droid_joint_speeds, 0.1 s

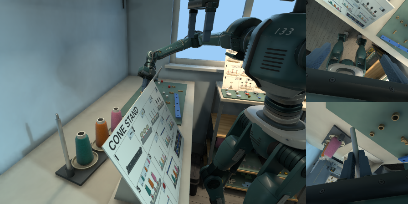R joints 71 75 -90 90 -49 52 57, 475 -334 952, 26 65 -72, -83 -24 -51, 11. L joints 127 13 -89 92 -53 97 -98, 352 -9 1257, 0 0 -100, 0 -100 0, 110. Torso joints 454. Base. Camera 581 539 1295, -15 -89 -42, -99 16 3

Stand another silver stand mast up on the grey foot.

[0.47, -0.37, -0.42, -0.05, -0.04, -0.22, 1.34, 1.00, 0.05, -0.01, 0.03, -0.09, 0.04, 0.08, -0.04, 0.00, -0.038, 0.000, 0.000, 0.00]
